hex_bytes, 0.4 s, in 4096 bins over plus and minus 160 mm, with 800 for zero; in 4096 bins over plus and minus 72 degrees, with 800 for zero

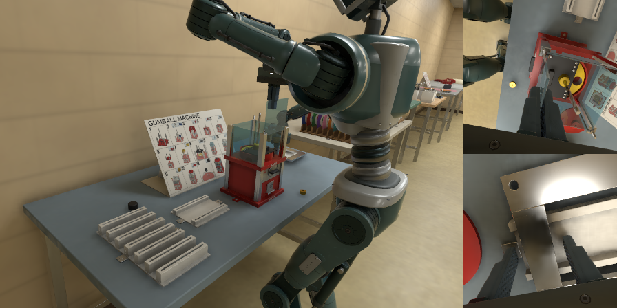R 281 513 1481, 0 100 0, 64 0 76, 56. L 149 172 1011, 2 100 0, -77 1 64, 2. Base. Camera 1255, 2 33 94, 100 -6 0

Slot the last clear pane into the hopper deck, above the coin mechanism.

7FE7FF8088008008007C880A806AAD800800800FF0800800800
